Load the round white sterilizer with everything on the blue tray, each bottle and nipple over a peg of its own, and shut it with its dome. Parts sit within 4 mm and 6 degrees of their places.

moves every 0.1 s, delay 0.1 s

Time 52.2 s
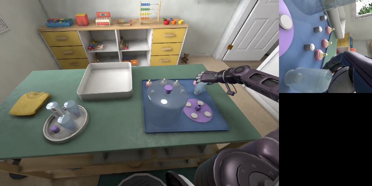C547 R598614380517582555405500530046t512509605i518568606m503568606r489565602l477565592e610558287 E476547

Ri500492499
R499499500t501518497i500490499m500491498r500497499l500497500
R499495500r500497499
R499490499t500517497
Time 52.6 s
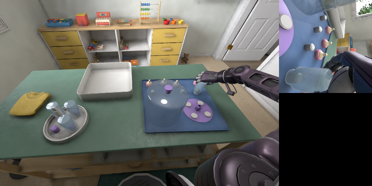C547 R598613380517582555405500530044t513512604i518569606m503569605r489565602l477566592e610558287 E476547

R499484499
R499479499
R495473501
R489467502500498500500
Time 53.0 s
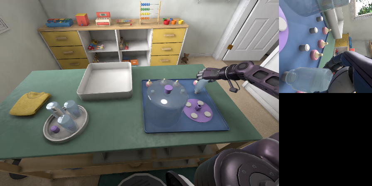C547 R598607379517582555405500530044t513512604i518569606m503568605r489564602l477564592e610558286 E476547

R479462503500497500500
R468460504500496500500
R459462503500495500500t499518497
R454466501500495500500
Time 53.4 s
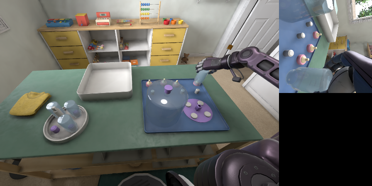C547 R590592381515582556404500527044t513512604i518569606m503568605r489564602l477564592e610556286 E476547

R451469499500495500500
R450472497500494500500
R448474495500493500500
R448477493500494500500
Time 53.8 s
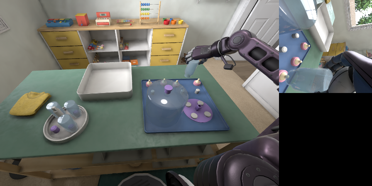C547 R570578380511582557402500519044t513512604i518569606m503568605r489564602l477564592e608555291 E476547

R447480490500494500500
R447483488500493501500
R446484487500493501500
R446486486500493500500e485491519
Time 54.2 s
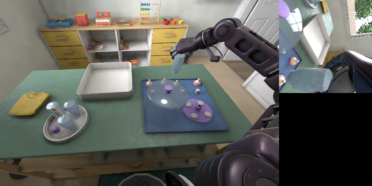C547 R549569377506582557401500510044t513512604i518569606m503568605r489564602l477564592e604553298 E476547

R446488484500492500500e485490519
R447490482501492500500e483489519
R447492480500492500500t498518497r501498500
R447493479500493500500
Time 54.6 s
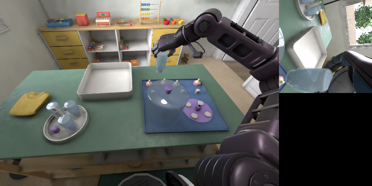C547 R527564370500581558400500500044t513512604i518569606m503568605r489564602l477564592e597550307 E476547

R447494477500493501500
R447496476500492501500
R449498476500492500500
R448499474500492500500
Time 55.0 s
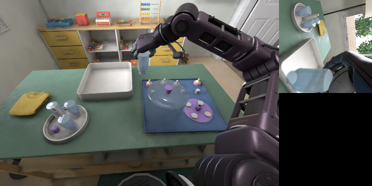C547 R505561361494581558401500490044t511512604i518568606m503568605r490565602l477564592e588547315 E476547

R449500473500492500500t501518497e469487518
R450501473500492501500
R450502472500492501500
R451503472500492500500
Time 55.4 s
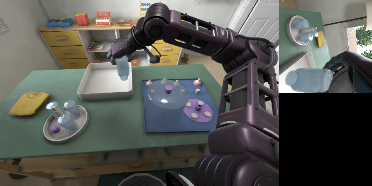C547 R484561350488581557402500478044t511512604i518568606m503568605r490565602l477564592e575543323 E476547

R450504470500492500500
R451506470500492500500
R452507470500493500500e457492509
R452507469500493501500e455492506
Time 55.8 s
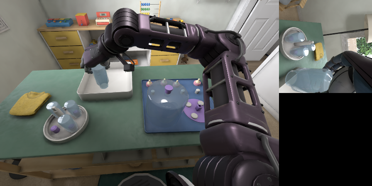C547 R464562338482582555405500468044t511512604i518568606m503568605r490565602l477564592e558540329 E476547

R452508469500493501500e454492503
R452510469500493500500t502518497m500492499r500497500
R452510470501493500500
R452511470501493501500
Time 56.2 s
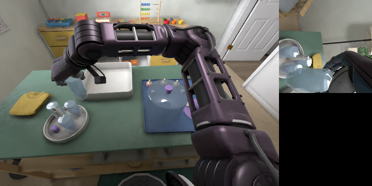C547 R444565326477582552409500459044t512512604i518568606m503568605r490565602l477564592e538538331 E476547

R452513471500493501500
R452515472500493501500
R452518476500494500500
R451522480500494500500e455509485
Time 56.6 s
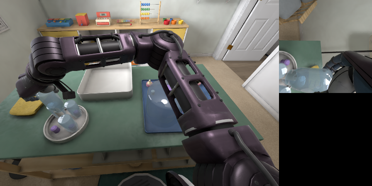C547 R424570314471582550413500450044t513512605i518568606m503568606r490564602l477564592e518541328 E476547

R455529488500494501500e460513485
R462538499501495501500
R474534505501496501500
R488519504
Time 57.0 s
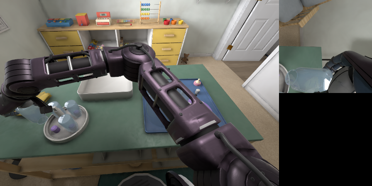C547 R406582309468582548418500443044t513512605i518568606m503568606r490564602l477564592e502547322 E476547

hold
hold
Rt499518497m501493499
hold
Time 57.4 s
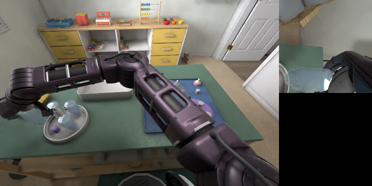C547 R403586310466581547419500442044t513512605i518568606m503568606r490564602l477564592e499551321 E476547

R501501500
hold
hold
hold
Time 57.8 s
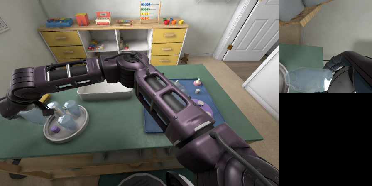C547 R403586310466581547419500442044t512512605i518568606m503568606r490564602l477564592e500551321 E476547

R498521502500499500500
R496540506500497500500
R496542506
R498530502
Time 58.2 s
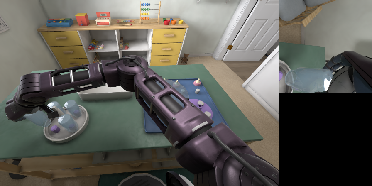C547 R402594311465581547420500440044t512512605i518568606m503568606r490564602l477564592e499556321 E476547

R500516499
hold
hold
hold
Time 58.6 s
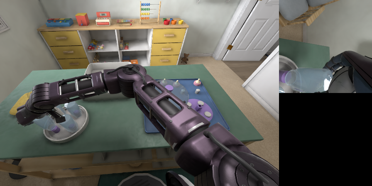C547 R402602312465581546420500440044t512512605i518568606m503568606r490564602l477564592e499561321 E476547

R501503499499499498500
R502507500498499497500
R502515499498500498500
R501521499e499518498
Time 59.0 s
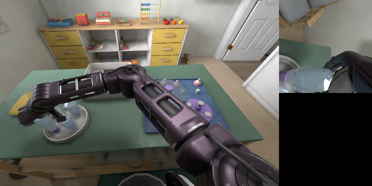C547 R402604312467583545421501439044t512512605i518568606m503568606r490564602l477564592e499561321 E476547

R500521499
R500519499
R500512499
hold
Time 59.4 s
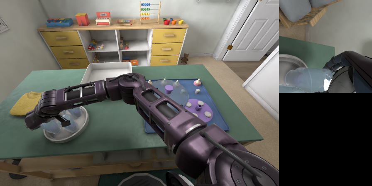C547 R402612312467583544421501439044t512512605i518568606m503568606r490564602l477564592e499569320 E476547

hold
Rt500514498i500493499m500494499
Rt500505500i500498500m500498500r500499500
Rt500499500i500501500m500501500r500501500l500501500
Rt500497500i500503500m500503500r500504500l500504500
Rt500496500i500505500m500505500r500506500
Rt500494500i500507500m500506500r500509500l500509500
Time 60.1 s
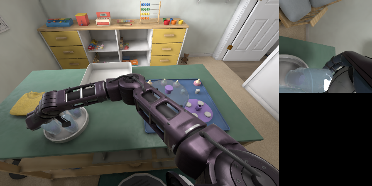C547 R402612312467583544421501439048t512509605i518570606m503570606r489566602l477565592e499569320 E476547

Rt500496500i500503500m500503500l500508499
hold
R500499499t501500500
R500489500
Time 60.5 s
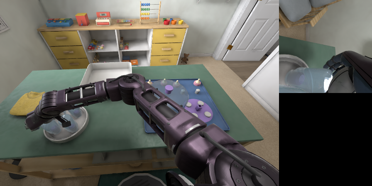C547 R402612312467583544421501439058t512504605i518575606m503575606r489574602l477573592e499569320 E476547

R501477500500501500500l499503499
R506465503500504500500
R512457507500506500500
R521456513500508500500
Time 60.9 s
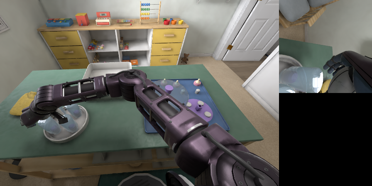C547 R403604313468583545419501441057t513504605i518575606m503575606r489575602l478573592e500564321 E476547

R529460519500510500500
R536466523500512500500e531474514
R540472525499513500500e535475513
R543478526499513500500
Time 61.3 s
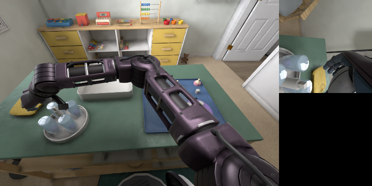C547 R414587320474583549412500453057t513504605i518575606m503575606r489575602l477573592e510554327 E476547

R544482527499513500500
R546485527500514500500
R548489527500515499500
R548492526499515499500
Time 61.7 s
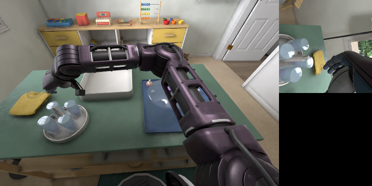C547 R433578332483583552405499470057t513504605i518575606m503575606r489575602l477573592e526549331 E476547

R549494526499516500500
R549496525500516500500
R550498524500516499500e541492496
R550500523499516499500
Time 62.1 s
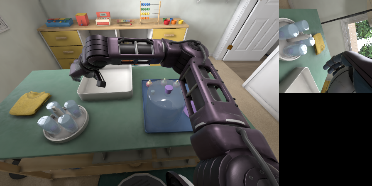C547 R453575343494584554400498492057t513504605i518575606m503575606r489575602l477573592e544548332 E476547

R550501523499517500500
R550502521499517500500
R551503521500518500500
R551505519500517500500
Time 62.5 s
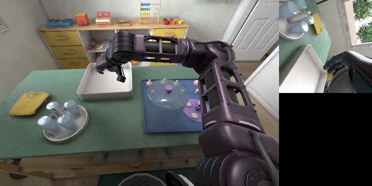C547 R474575353507585553401498515057t513504605i518575606m503575606r489575602l477573592e560548329 E476547

R551506518500517499500
R552507517499517499500
R552508516499518500500e533499482
R552509514499518500500e532501481
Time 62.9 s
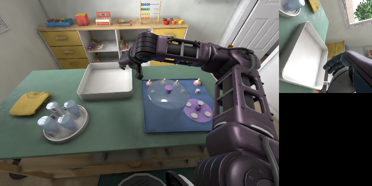C547 R496577362519585549408498539057t513504605i518575606m503575606r489575602l477573592e575550324 E476547

R553509512500517500500e529503480
R553510510500517500500
R554510508500517500500
R554511505499517499500
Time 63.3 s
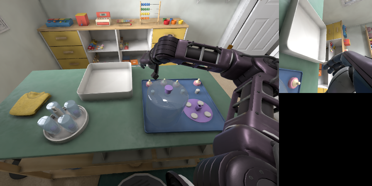C547 R519581367530586542420498561057t513504605i518575606m503575606r489575602l477573592e588552316 E476547

R554511503499517499500
R554512500500516500500
R554512497500515500500
R553513492500515500500
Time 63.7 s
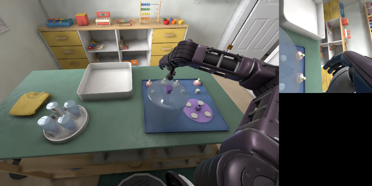C547 R542585369539586533437499578057t513504605i518575606m503575606r489575602l477573592e599555305 E476547

R552513488499515500500
R550515483499515500500
R548516478499514500500
R544519473500514500500
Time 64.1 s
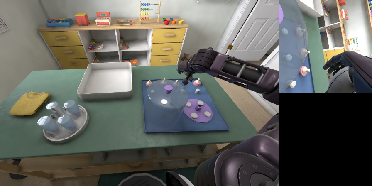C547 R564590365544586523455499589057t513504605i518575606m503575606r489575602l477573592e608556292 E476547

R540524470500513499500e515502462
R532532470499512499500e511503468
R525540472499511500500e508502475
R515546479499510500500
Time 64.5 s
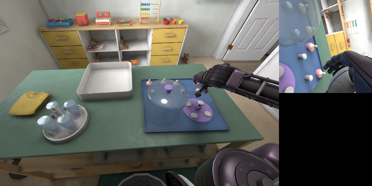C547 R581599353548586514472499596057t513504605i518575606m503575606r489575602l477573592e614556277 E476547

R508548485500509500500
R503541492500507500500
R501530497
R499517499
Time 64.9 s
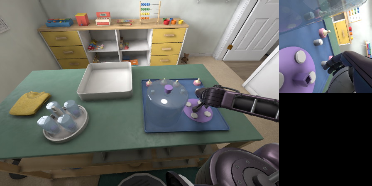C547 R587618346549587508485499599057t513504605i518575606m503575606r489575602l477573592e614556275 E476547

hold
hold
hold
hold
hold
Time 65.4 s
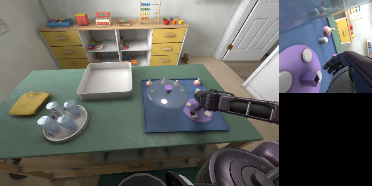C547 R587622346549587508485500599057t513504605i518575606m503575606r489575602l477573592e614557277 E476547

R498500501500501500500
hold
R498501500
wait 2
R499501500
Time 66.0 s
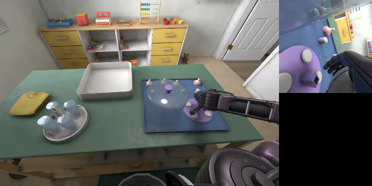C547 R586622346549587507486500599057t513504605i518575606m503575606r489575602l477573592e613557278 E476547

R499505500t500511500i500489500m500488500r500489500l499491499
R499513500
R499519500t500511500i500490500m500488500r500489500l500492499
R499519500t500503499i500494499m500495499
R499514500t500503500i500496500l500499500
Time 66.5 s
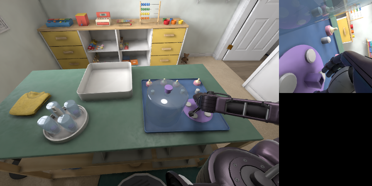C547 R586626346549587507486500599036t513515605i518564606m503563606r489564603l477564592e613557280 E476547

Rm500498499
Rt500507499i499496499m500497499
Rt500503499i500498499m500499500
Rt499500500i500501500m500501501
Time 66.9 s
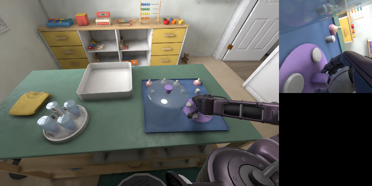C547 R586629346549587507486500599028t513518604i518559605m503559605r489561603l477563592e612558281 E476547

R499501500t500498501
Rt500509500i500491500m500490500r500488500l500489500
Rt500512500i500489500m500488500r500487500l500488500
Rt500503499i500499499m500499499r500494499l500494500
Rt501512496i499498498m500500498
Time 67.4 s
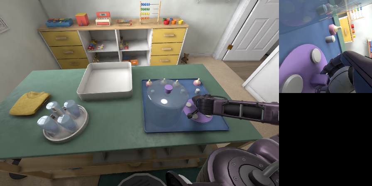C547 R586629346549587507486500599018t513523605i518554606m503554606r489552603l476554592e612558281 E476547

Rt503523491i499492497m501497497
Rt503526489i499487496m501493497
Rt502522490i500485495m501492496
R499499500t502523490i500482494m500489496r500498500l500498500
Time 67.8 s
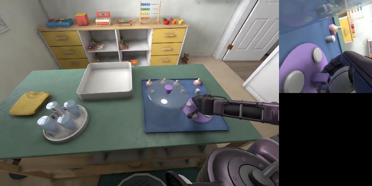C547 R586629346549587507486500599016t514528603i517557605m504557605r489553602l477554592e612558281 E476547

R499496500
R499491500
R499482500500499500500
R499469501500497500500e505497481
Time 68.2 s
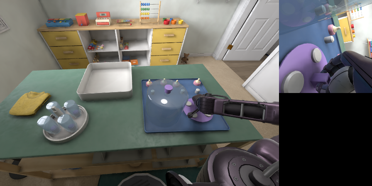C547 R586627346549587507486500599016t514527603i518556605m503556605r489551602l477552592e613557281 E476547

R499458504500495500500e505498479
R499451509500494500500e505500482
R499449516500493500500
R497451525500492499500
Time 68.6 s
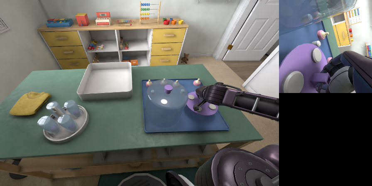C547 R586611348549587510480500598016t514527603i518556605m503556605r489551602l477552592e615557274 E476547

R494458534500491499500
R488467541500491500500
R482475545500491500500
R475481546501490500500
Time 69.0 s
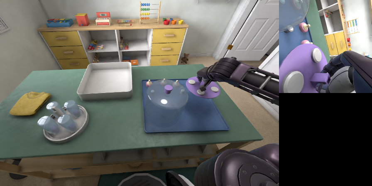C547 R584594361547587515469500595016t514527603i518556605m503556605r489551602l477552592e613556280 E476547

R469487543501489500500
R462491539501489500500
R456494534501489499500t501524490
R451495528501489499500
